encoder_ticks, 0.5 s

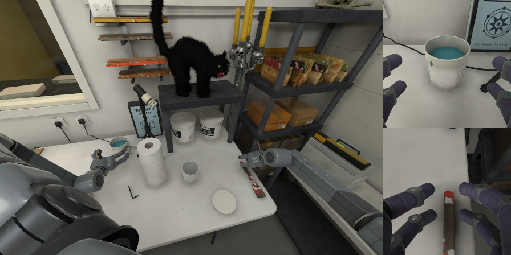R joints 61 22 -78 61 -107 40 -101, 781 65 818, 43 44 -79, 71 -71 -1, 34, tips 22 -27 176, 22 26 176, -22 26 176, -22 -26 176. L joints 17 110 -95 108 -47 -60 -97, 361 742 874, 70 63 -34, 67 -74 0, 130, tips 22 75 176, 22 -75 176, -22 -74 176, -22 75 176. Torso joints 674. Head 32 38. Camera 123 46 1509, 67 42 -61, 53 -85 0
2737,2299,1164,2737,830,2501,904,34,22,-27,176,22,26,176,-22,26,176,-22,-26,176,2239,3296,968,3271,1517,1365,941,130,22,75,176,22,-75,176,-22,-74,176,-22,75,176,674,2413,2479

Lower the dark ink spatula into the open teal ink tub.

2710,2210,1169,2595,851,2450,829,34,22,-27,176,22,27,176,-22,27,176,-22,-27,176,2239,3296,968,3271,1517,1365,941,130,22,75,176,22,-75,176,-22,-74,176,-22,76,176,675,2414,2480
